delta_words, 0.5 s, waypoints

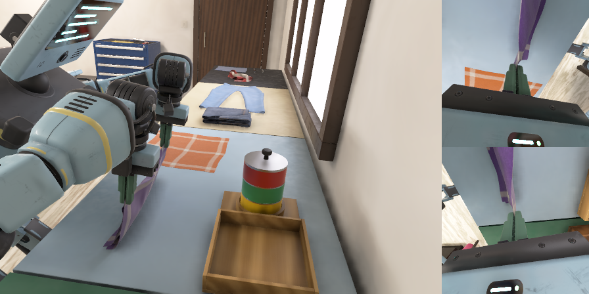R -178 359 522, -12 99 1, 99 12 -9, 2. L -148 358 808, -12 99 1, -99 -12 9, 2. Base. Camera 498, 2 41 91, 100 -5 0

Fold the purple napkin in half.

R right 73 down 67 near 7 tipleft 5 open 1 L right 75 down 68 near 6 tipleft 5 open 1
